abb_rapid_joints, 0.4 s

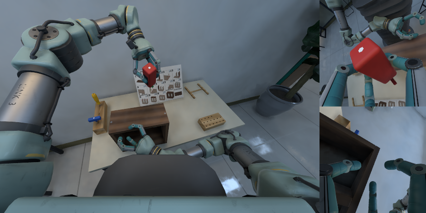R joints 46 19 -105 126 -32 -61 102, 336 161 260, 52 86 0, 0 0 100, 56, tips 0 -36 137, 31 18 137, -31 18 137. L joints 106 13 -102 52 -78 133 108, 495 29 470, -59 -39 -71, -42 89 -15, 31, tips 0 35 146, 2 -17 139, -8 -17 140. Torso joints 436. Base. Head 0 49. Camera 105 0 729, 66 0 -76, 0 -100 0
T_ROB_R: MoveAbsJ [46.0,19.2,-104.7,125.7,-31.5,-60.8,101.9], vmax, fine, tool0;
T_ROB_R: g_MoveTo 55.7;
T_ROB_R: Set_thumb [0.0,-35.8,137.1];
T_ROB_R: Set_index [31.3,17.8,137.4];
T_ROB_R: Set_middle [-30.9,18.1,137.3];
T_ROB_L: MoveAbsJ [106.1,12.8,-102.0,51.8,-77.7,132.9,108.2], vmax, fine, tool0;
T_ROB_L: g_MoveTo 31.2;
T_ROB_L: Set_thumb [0.0,35.1,146.1];
T_ROB_L: Set_index [2.3,-17.0,138.8];
T_ROB_L: Set_middle [-7.6,-17.0,140.5];
Set_torso [436.2];
Set_base [0.0,0.0,0.0];
Set_head [0.1,48.8];

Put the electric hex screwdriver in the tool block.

T_ROB_R: g_MoveTo 56.0;
T_ROB_R: Set_thumb [0.0,-36.0,137.6];
T_ROB_R: Set_index [31.3,18.1,137.4];
T_ROB_R: Set_middle [-30.9,18.0,137.4];
T_ROB_L: MoveAbsJ [107.5,14.4,-109.6,54.6,-87.2,132.9,90.0], vmax, fine, tool0;
T_ROB_L: g_MoveTo 16.4;
T_ROB_L: Set_thumb [0.0,-5.7,125.5];
T_ROB_L: Set_index [-14.3,8.3,119.3];
T_ROB_L: Set_middle [15.8,8.7,117.2];
Set_base [0.1,-0.1,0.0];
